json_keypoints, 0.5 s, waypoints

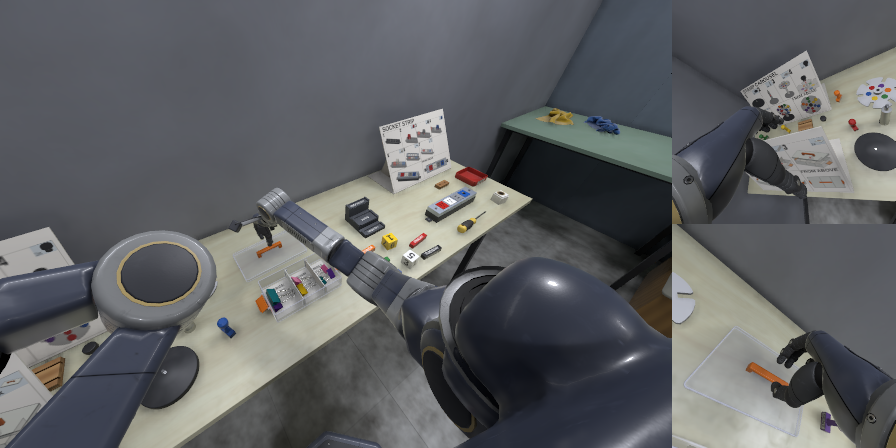R 697 -178 78, -1 0 -100, 100 2 -1, 30, tips 15 24 124, 24 68 125, 6 70 125, -10 40 65, -22 39 59. L 434 319 373, 0 1 -100, -94 -34 0, 96, tips 15 12 123, 21 -106 124, 4 -106 125, -13 -107 122, -28 -104 102. Base. Camera 104 -47 668, 60 -42 -68, -57 -82 0
{"right": {"points": [698.2, -177.1, 198.4, 672.0, -178.2, 78.7, 721.6, -177.1, 78.1], "thumb": [15.4, 24.5, 123.7], "index": [23.8, 68.4, 124.8], "middle": [6.0, 69.8, 124.7], "ring": [-10.0, 40.1, 65.5], "little": [-21.6, 39.1, 59.0]}, "left": {"points": [434.0, 318.7, 493.5, 379.6, 299.8, 373.3, 488.8, 338.8, 373.7], "thumb": [15.1, 12.0, 123.1], "index": [21.1, -105.7, 124.2], "middle": [4.0, -106.2, 125.3], "ring": [-12.5, -106.9, 121.5], "little": [-28.1, -104.4, 102.2]}, "base": [0.0, 0.0, 0.000]}

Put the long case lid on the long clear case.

{"right": {"points": [699.2, -177.6, 188.5, 673.4, -178.5, 68.6, 724.2, -177.5, 68.4], "thumb": [15.4, 23.8, 123.9], "index": [23.8, 69.3, 125.1], "middle": [6.0, 69.9, 125.0], "ring": [-10.0, 40.0, 66.3], "little": [-21.2, 39.0, 60.1]}, "left": {"points": [433.2, 318.2, 493.9, 378.8, 299.3, 373.7, 488.0, 338.4, 374.1]}, "base": [0.1, 0.2, 0.000]}
